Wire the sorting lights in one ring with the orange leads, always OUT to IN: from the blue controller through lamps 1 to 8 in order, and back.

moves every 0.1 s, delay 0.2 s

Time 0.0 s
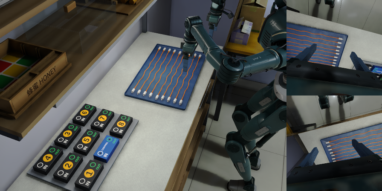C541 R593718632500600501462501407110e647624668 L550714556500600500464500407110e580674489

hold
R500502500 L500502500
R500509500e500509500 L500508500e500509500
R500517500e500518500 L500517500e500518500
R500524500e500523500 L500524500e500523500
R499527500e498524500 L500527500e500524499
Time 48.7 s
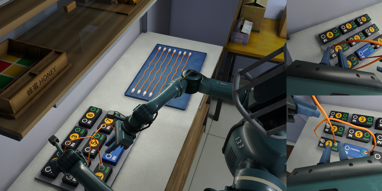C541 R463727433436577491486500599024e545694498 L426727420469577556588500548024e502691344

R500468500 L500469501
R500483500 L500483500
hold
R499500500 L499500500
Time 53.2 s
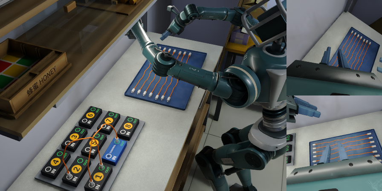C541 R521707606439576520532500595024e622683624 L481707612498577564600500503024e518683513

B505484490
B504486492
B503489494
B502492495
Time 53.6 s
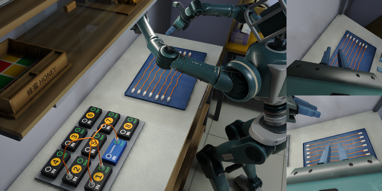C541 R527707617440576522535500594024e630683633 L488707624500577564600500500024e522683525

B501495497
hold
hold
hold
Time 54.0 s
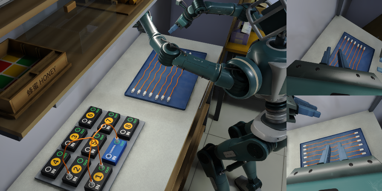C541 R532707623440576523536500593024e634683636 L492707630501577564600500498024e524683530

hold
hold
R507512505502495494500 L509512484494501501500
R515523511505490488500 L518523467488502502500
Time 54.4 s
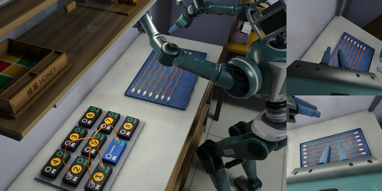C541 R531707623440577523536500593024e634683636 L492707630501577564600500498024e524683530

R518528514506489485500 L522527460486502503500
R517527513506489485500 L521527461485503503500
R517526512506488485500 L520526462485503503500
R517525513506488485500 L519526463485503503500
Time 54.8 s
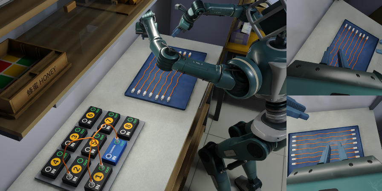C541 R537716628450584522523488596024e635685638 L500716618500586551600502496024e522683521

R516523513506489485500 L519524464485502503500
R516523512506489485500 L517523465485502502500
R515522511506488485500 L516521467486503502500e500497490
R515521512506488485500 L516521468485503502500
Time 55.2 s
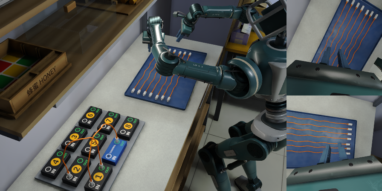C541 R544726633465591524503475597024e636687639 L508726603498595532600505492024e521683512

R515520512506489485500 L515520468485502503500
R514519511506489485500 L514519469485502503500
R513518511506489485500 L513518471485503503500
R513516511506489486500 L512517472486503503500
